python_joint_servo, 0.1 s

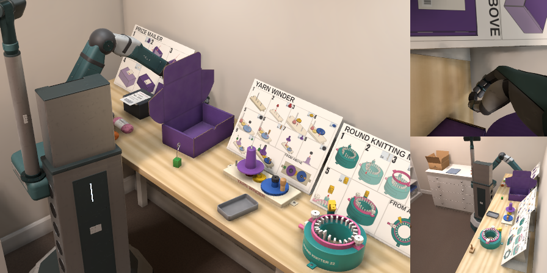R joints 87 28 104 -1 -48, 74 -635 58, -43 -36 -83, 63 -78 1, 19, tips 15 28 124, 21 64 125, 4 61 125. Torso joints 478. Base. Camera -1893 621 1313, 72 -46 -52, -54 -84 0
arm.servo_j([1.526, 0.481, 1.815, -0.013, -0.842])
arm.gripper.move(0.019)
arm.move_thumb(0.015, 0.028, 0.124)
arm.move_index(0.021, 0.064, 0.125)
arm.move_middle(0.004, 0.061, 0.125)
torso.move(0.478)
base.move(0.000, 0.000, 0.000)

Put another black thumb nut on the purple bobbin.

arm.servo_j([1.520, 0.414, 1.862, 0.010, -0.838])
arm.gripper.move(0.005)
arm.move_thumb(0.016, 0.036, 0.122)
arm.move_index(0.021, 0.058, 0.123)
arm.move_middle(0.004, 0.058, 0.124)
